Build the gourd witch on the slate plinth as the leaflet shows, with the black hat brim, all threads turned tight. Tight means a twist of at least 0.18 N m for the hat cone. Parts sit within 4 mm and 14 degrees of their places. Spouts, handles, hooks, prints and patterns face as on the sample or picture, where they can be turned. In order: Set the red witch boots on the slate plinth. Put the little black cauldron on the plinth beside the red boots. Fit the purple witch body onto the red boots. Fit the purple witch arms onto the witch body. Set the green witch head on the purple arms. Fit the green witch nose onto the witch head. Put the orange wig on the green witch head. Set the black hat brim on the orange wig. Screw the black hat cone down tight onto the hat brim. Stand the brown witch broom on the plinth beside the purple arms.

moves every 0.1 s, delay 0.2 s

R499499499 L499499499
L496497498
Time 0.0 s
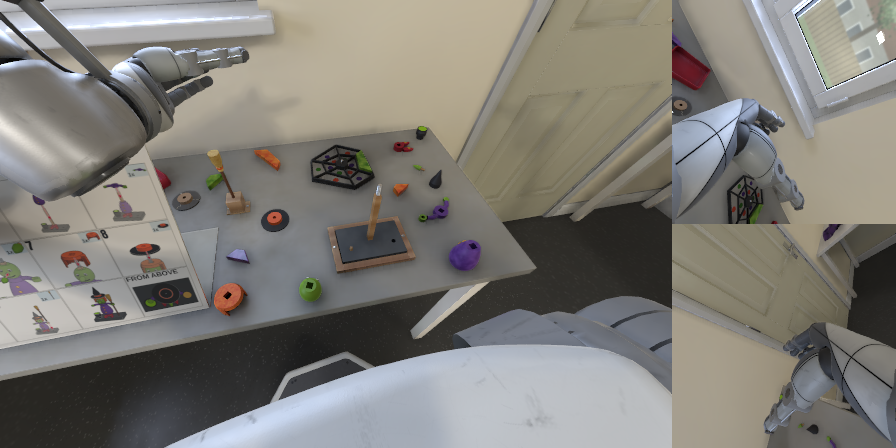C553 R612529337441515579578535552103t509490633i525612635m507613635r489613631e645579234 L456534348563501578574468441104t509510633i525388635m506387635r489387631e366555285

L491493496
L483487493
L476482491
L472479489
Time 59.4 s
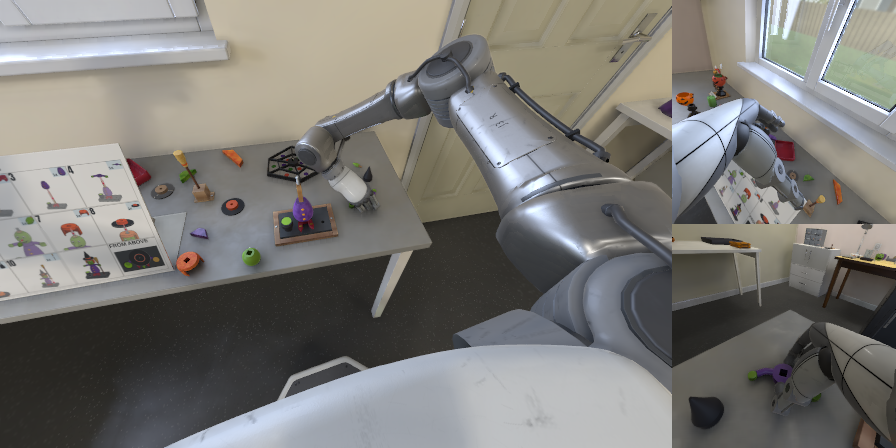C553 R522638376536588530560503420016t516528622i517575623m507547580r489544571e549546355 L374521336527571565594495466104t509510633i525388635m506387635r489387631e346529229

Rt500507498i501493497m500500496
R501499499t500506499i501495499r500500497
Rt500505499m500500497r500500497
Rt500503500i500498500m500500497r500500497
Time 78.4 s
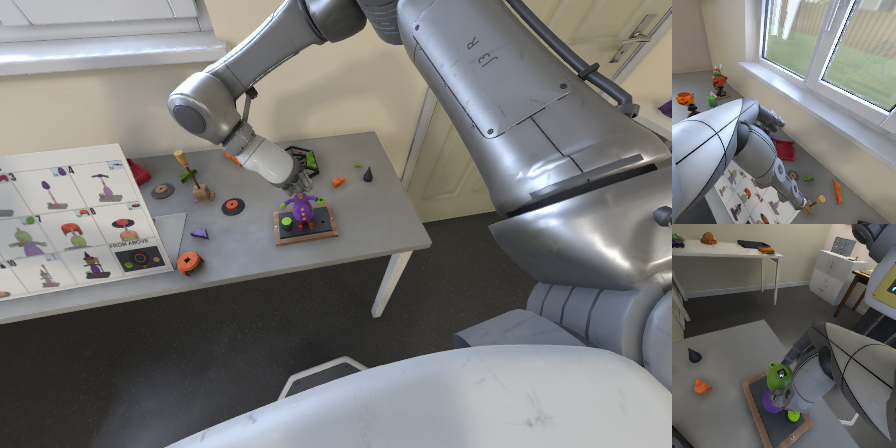C553 R477601354521591536578506438023t514521634i517572635m507549567r489546560e516513342 L374521335527571565594495467104t509510633i525388635m506387635r489387631e347529229

R502511499t502522495
Rt502522495
Rt502522495
Rt502521496
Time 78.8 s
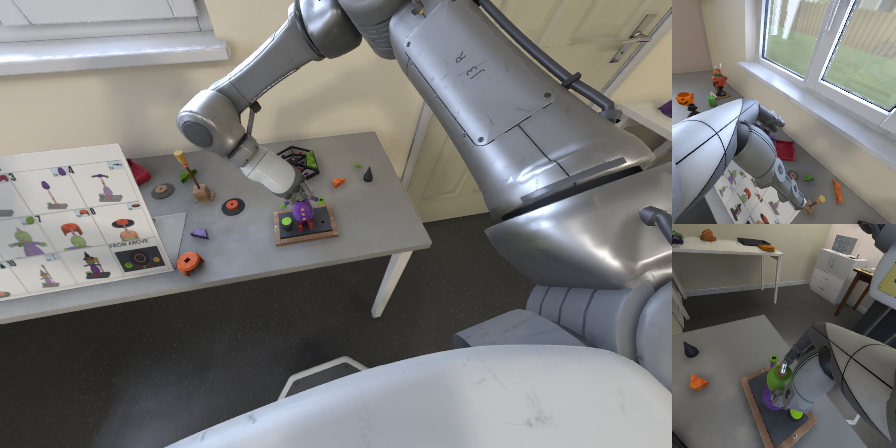C553 R478606353520591536579506438023t514521634i517572635m507549567r489546560e515516342 L374521335527571565594495466104t509510633i525388635m506387635r489387631e347529229

R501501500t502521496
Rt501516497i501485496
Rt500505499i500495499
Rt500499500i501500500
Ri501501500
hold
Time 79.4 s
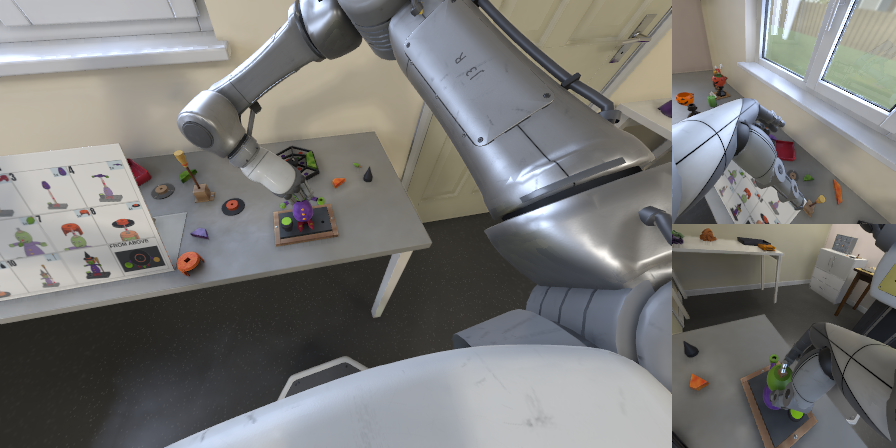C553 R477606354520591536579507438023t514521634i516573635m507549567r489546560e515516343 L374521336527571565594495466104t509510633i525388635m506387635r489387631e347529230

Rt500499500i500501500
Rt500497500i500503500
Rt499494500i500509500m500499504r500499503
R501498498t499493500i499511500m500498507r500498506
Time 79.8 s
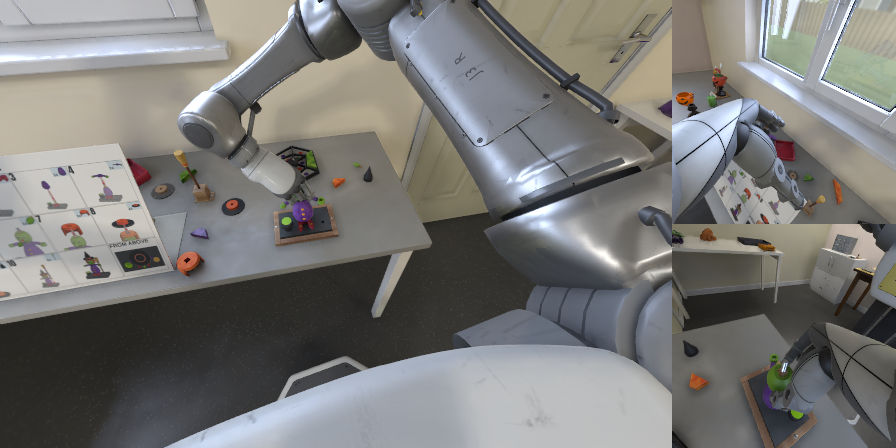C553 R477607354520591536579506438027t513519634i517575635m507549567r489546560e515517343 L374522336527571565594495466104t509510633i525388635m506387635r489387631e347529229

R499492496t499497500m500498508r500497507
R498484494m500499507r500499506
R496473492t500502500m500500505r500500505e498483492
R496464491i500501500m500500503r500500503
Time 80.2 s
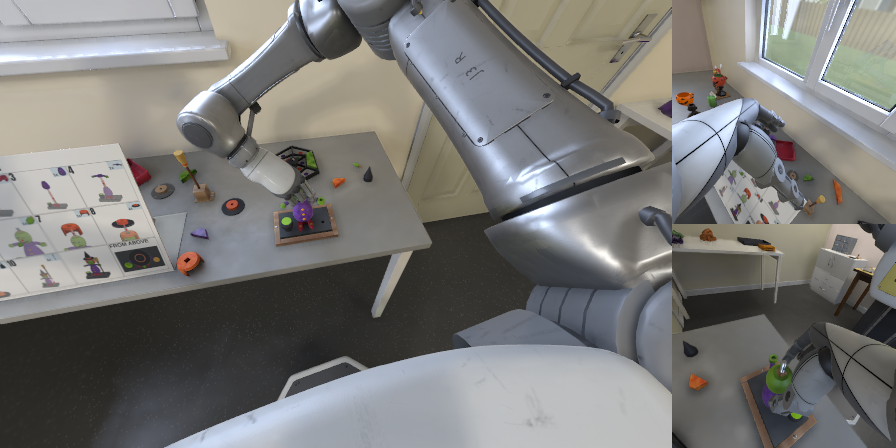C553 R477605353520591535579506438037t512513634i516586635m507547575r489543567e515515342 L374521335527571565594495466104t509510633i525388635m506387635r489387631e347529229

R496459492m500500502
R498460495r500500501
R500468497500500500500
R501478499
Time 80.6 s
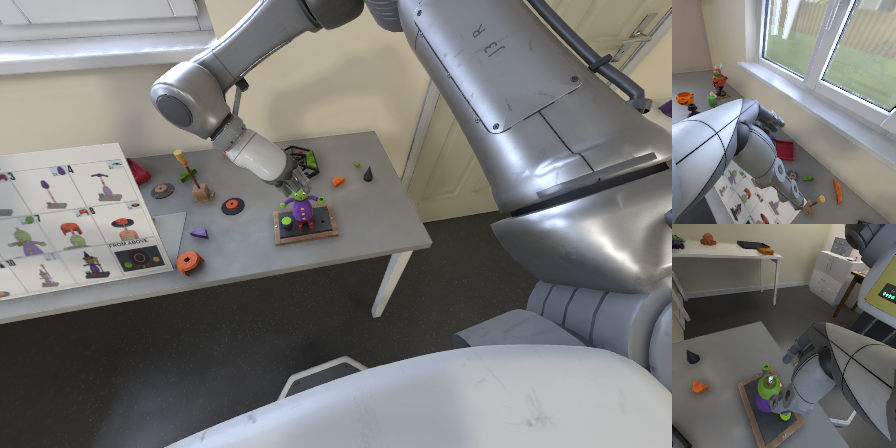C553 R475590350520591536579507439036t513515634i516587635m507547580r489543571e517505338 L374521335527571565594495466104t509510633i525388635m506387635r489387631e347528230

R502489499
hold
hold
hold
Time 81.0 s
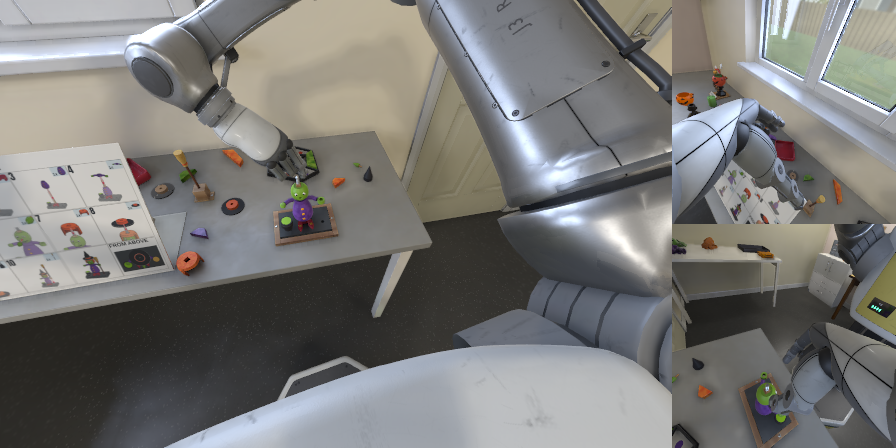C553 R475583349520591536579507439036t513515634i516587635m507547580r489544571e518502337 L374521336527571565594495466104t509510633i525388635m506387635r489387631e347529230

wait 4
B502496500
B506486500
B512471500
B517458500
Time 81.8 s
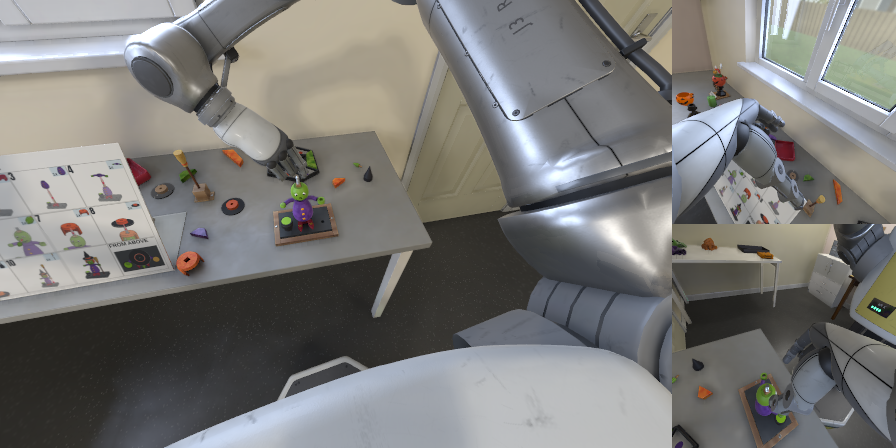C553 R475583350520591536579507439036t513515634i516587635m507547580r489544571e519502338 L374521336527571565594495466104t509510633i525388635m506387635r489387631e348529231

R506501503 B521449500
B522448500
B521452500
B516462500
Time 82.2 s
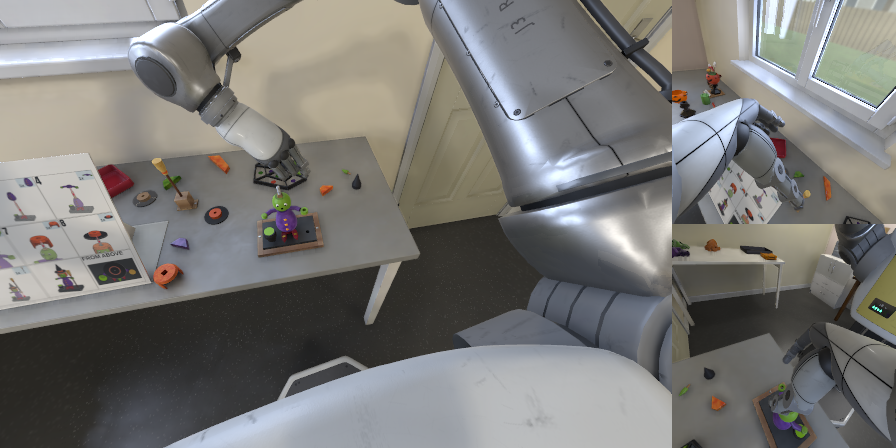C553 R475583350520591536579507439036t513515634i516587635m507547580r489544571e520502339 L375521336527571565594495466104t509510633i525388635m506387635r489387631e349528232

B510476500
hold
hold
hold
